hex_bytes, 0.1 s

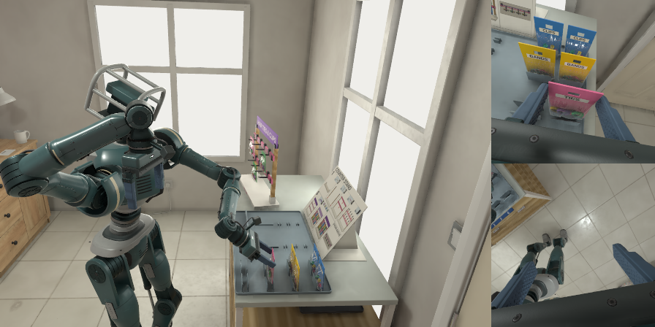R -240 424 796, 1 100 0, -32 0 -95, 110. L 119 800 1038, 79 61 3, 4 0 -100, 69. Base. Camera 933, 1 38 92, 100 -3 0

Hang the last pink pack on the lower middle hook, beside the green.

8008008008008008000008307387C0800800800692800800800
